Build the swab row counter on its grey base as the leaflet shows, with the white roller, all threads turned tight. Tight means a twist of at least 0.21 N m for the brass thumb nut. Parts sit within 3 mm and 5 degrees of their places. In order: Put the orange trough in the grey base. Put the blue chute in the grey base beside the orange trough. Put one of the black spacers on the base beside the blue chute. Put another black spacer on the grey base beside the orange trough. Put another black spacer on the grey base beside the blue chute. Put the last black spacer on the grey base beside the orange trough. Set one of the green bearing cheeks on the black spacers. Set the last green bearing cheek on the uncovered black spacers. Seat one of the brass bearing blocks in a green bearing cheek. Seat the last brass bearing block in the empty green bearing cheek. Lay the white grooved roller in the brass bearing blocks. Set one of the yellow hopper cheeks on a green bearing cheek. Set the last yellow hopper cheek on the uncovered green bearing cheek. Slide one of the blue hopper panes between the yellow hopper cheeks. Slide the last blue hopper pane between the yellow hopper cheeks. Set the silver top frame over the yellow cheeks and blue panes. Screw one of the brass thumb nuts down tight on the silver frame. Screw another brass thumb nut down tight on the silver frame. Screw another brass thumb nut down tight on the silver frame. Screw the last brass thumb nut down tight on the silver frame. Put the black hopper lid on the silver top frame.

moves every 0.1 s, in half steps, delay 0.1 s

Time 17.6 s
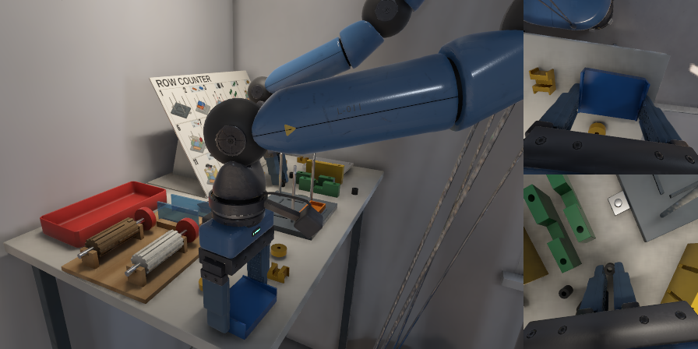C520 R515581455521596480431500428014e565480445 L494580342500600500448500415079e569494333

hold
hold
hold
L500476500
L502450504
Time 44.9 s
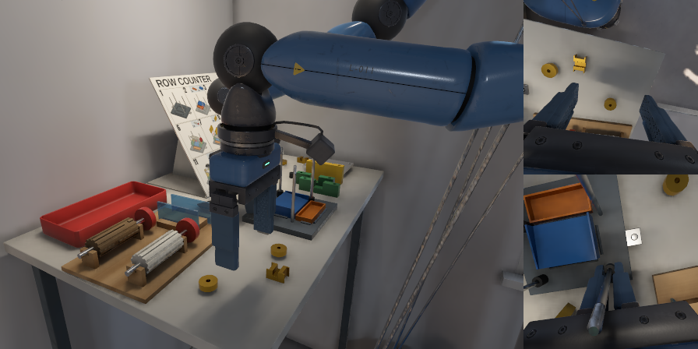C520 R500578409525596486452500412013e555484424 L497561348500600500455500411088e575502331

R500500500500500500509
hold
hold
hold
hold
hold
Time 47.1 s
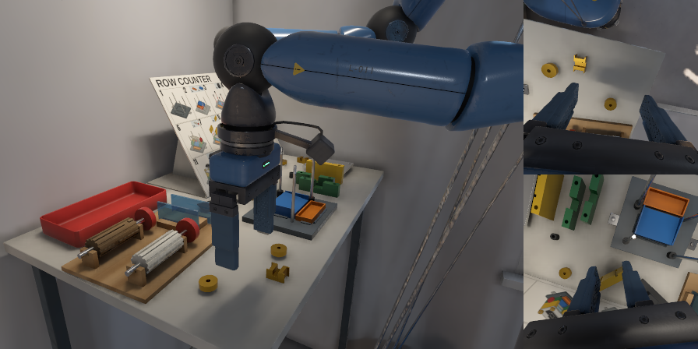C520 R506558447529596503511499401033e567492434 L497561348500600500455500411088e575502331

R551540584502454499500
R555540579503456501500
R559538573503458501500
R552532561502464499500
R537524544500474500500
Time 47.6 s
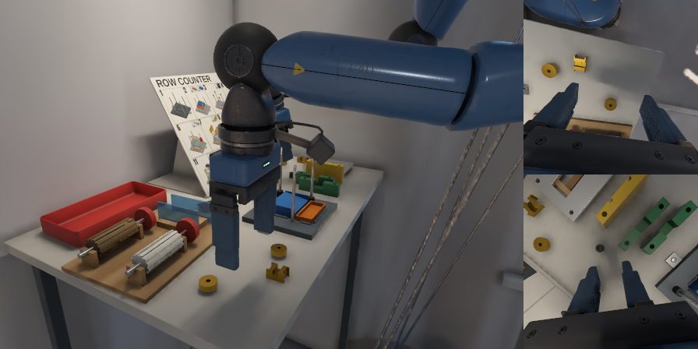C520 R520567465526596513546500411033e580498437 L497561348500600500455500411088e575502331

R520514526501484502500
R508506511
R501500502
hold
hold
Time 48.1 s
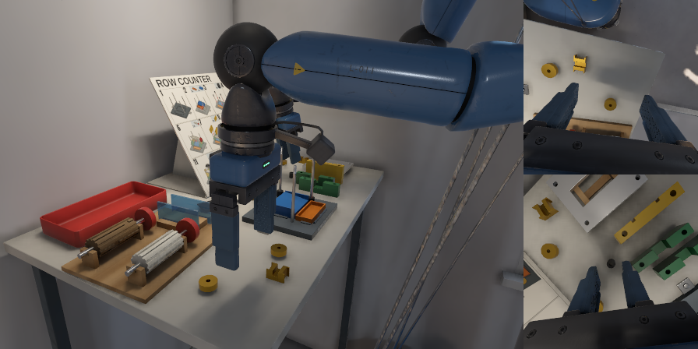C520 R522569469525596515552500414033e583499437 L497561348500600500455500411088e575502331

R500514500
R500530500
R500540500
R500544500500500500500
R500536500
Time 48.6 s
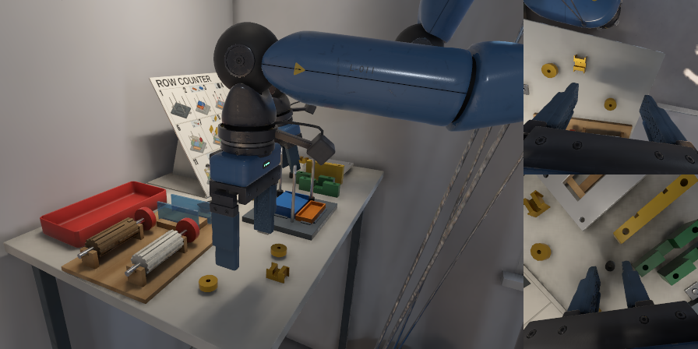C520 R522578469525596515552500414033e581498438 L497561348500600500455500411088e575502331

R500522500
R500510500
hold
hold
R500498500500500500473
hold
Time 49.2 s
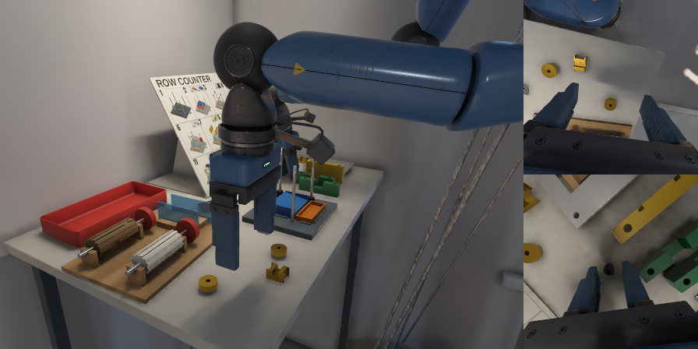C520 R522581469525596515552500414033e580497438 L497561348500600500455500411088e575502331

hold
hold
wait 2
R500500500
hold
hold
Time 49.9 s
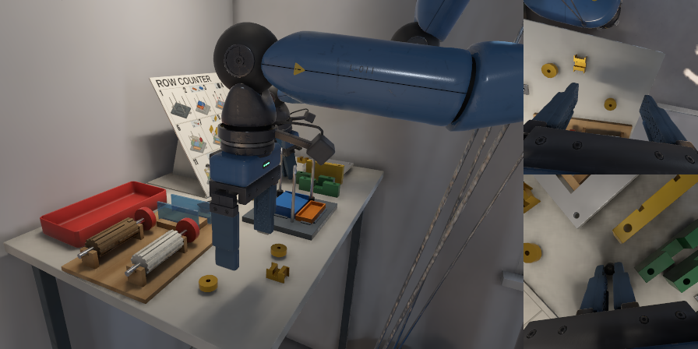C520 R522581469525596515552500414013e580497438 L497561348500600500455500411088e575502331

hold
R500496500 L500496500
R500486500e500486500 L500486500e500488500
R500480500e498476501 L500480500e500478500
R500484500e498480501 L500484500e500480500
hold
L500498500
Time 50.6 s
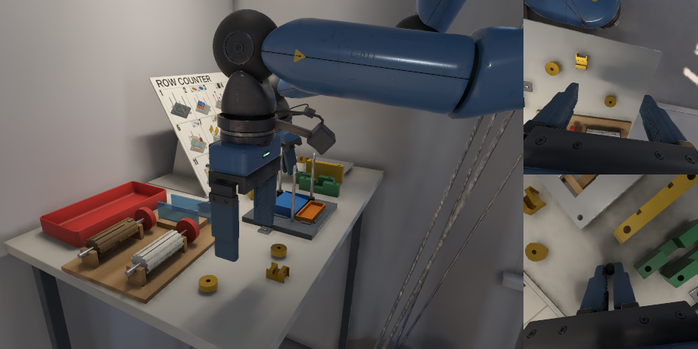C520 R522577469525596515552500414013e579494438 L497558348500600500455500411088e575499331

hold
hold
hold
R502478499
R502454499
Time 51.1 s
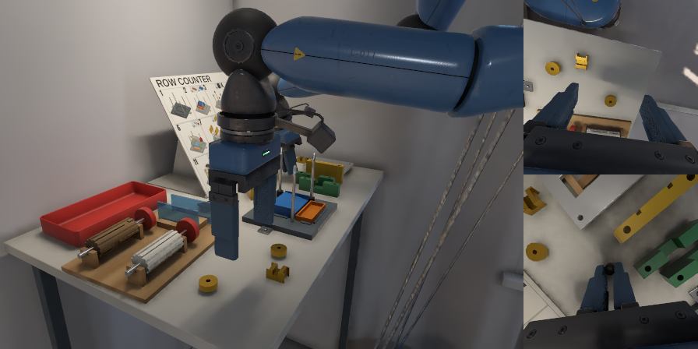C520 R522574469525596515552500414013e580494438 L497558348500600500455500411088e575499331

R502430499
R502412499
R499404494499498498500
R500408482499496498500
R498428454501490497500
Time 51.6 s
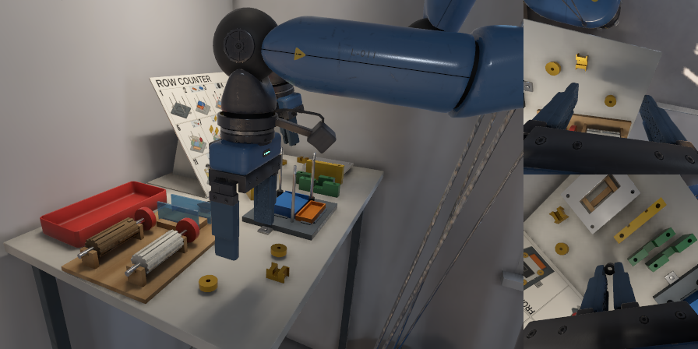C520 R522552467524596515553500415013e585496436 L497558348500600500455500411088e575499331

R495450426501484497500
R493476409499482498500
R494494402500480500500
R494500399500480500500
R492502398499480498500
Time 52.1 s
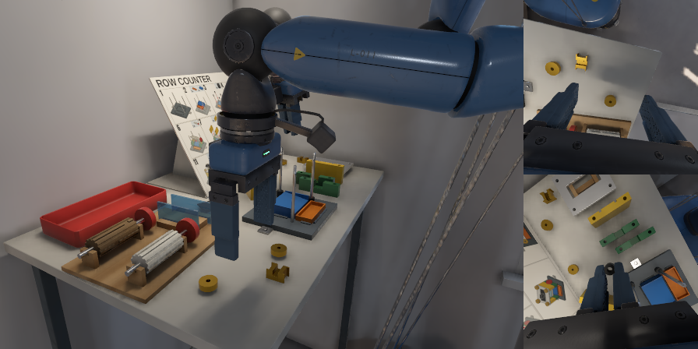C520 R520545443522595521567501426013e587497429 L497558348500600500455500411088e575499331

R492504398499478498500
R492502398498478501500
R492502398498480501500
R492502398497480499500
R493502400497478499500
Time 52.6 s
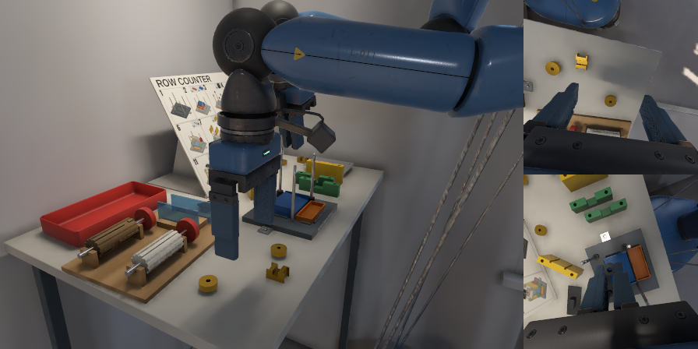C520 R518546412517595524582500443013e584496422 L497558348500600500455500411088e575499331

R494502406500480500500
R494500429500486500500
R495500453498490501500
R500500478
hold
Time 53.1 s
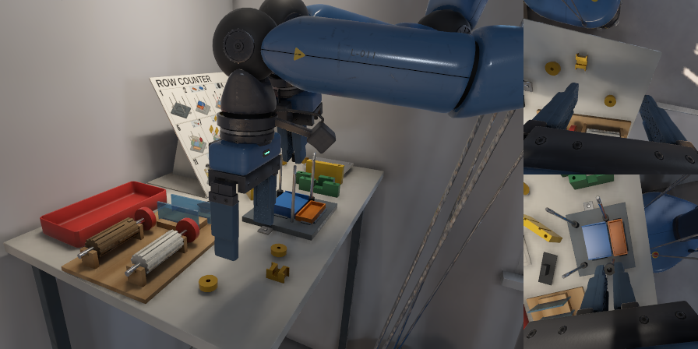C520 R517546398514595526588500452013e581494415 L497558348500600500455500411088e575499331

R500500500
hold
hold
R498508501
R498516501
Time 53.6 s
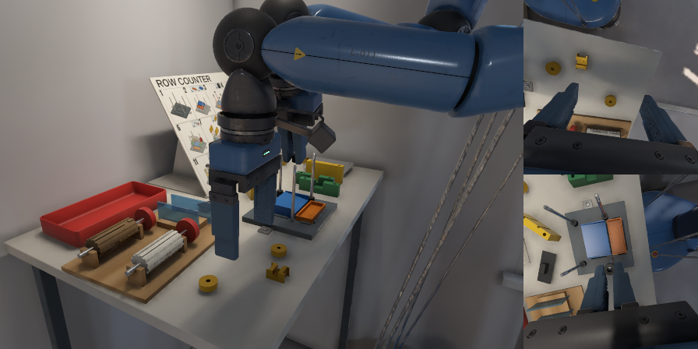C520 R517548398515595526587500451013e581494415 L497558348500600500455500411088e575499331

R500522500
R500530500
R501548502
R500566500
R500576500
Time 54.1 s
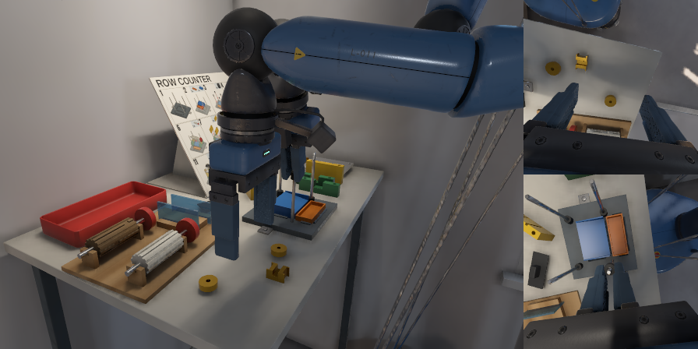C520 R517559398515595526587500451013e580494415 L497558348500600500455500411088e575499331

R500578500
R500570500
R500556500
R502538499
R500522500
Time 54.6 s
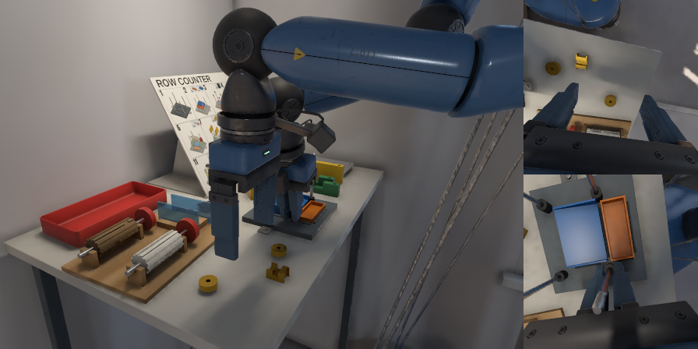C520 R517577398515595526587500451013e576492413 L497558348500600500455500411088e575499331

R500510500
hold
hold
R500500500 L500500500
hold
hold
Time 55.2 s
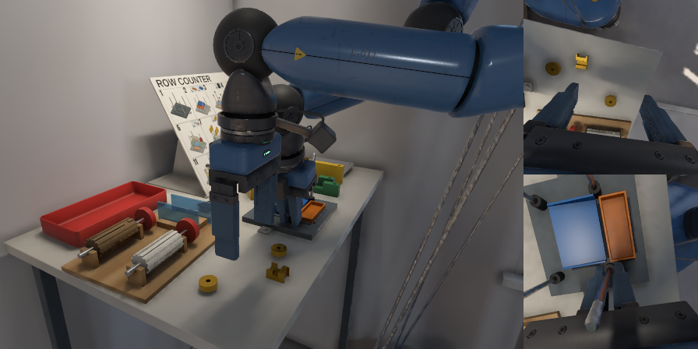C520 R517578398514595526587500451013e576491413 L497558348500600500455500411088e575499331

hold
R500500500500500500510
R500500500500500500509
hold
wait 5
R500490500
